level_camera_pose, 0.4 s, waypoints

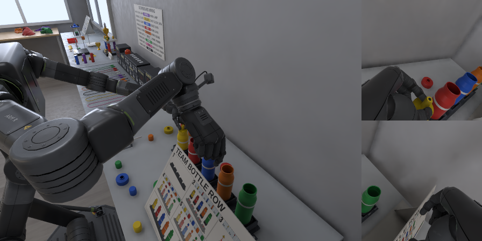R 65 381 401, -2 100 -3, 67 -1 -74, 29, tips 15 16 125, 15 77 126, 7 43 74, -10 40 66, -22 39 60. L 1 571 798, 13 50 -85, -99 -1 -16, 4, tips 16 -34 125, 16 -60 126, 7 -44 64, -10 -42 58, -21 -41 53. Base. Camera 732, -1 56 83, 100 1 0
R516595350498600497567499426029t500500500i500500500m500500500r500500500l500500500 L500643450513550415401499484004t500500500i500500500m500500500r500500500l500500500 B500500500

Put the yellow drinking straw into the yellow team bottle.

L500643450513550415401499484009t500504500i499496500l501500500
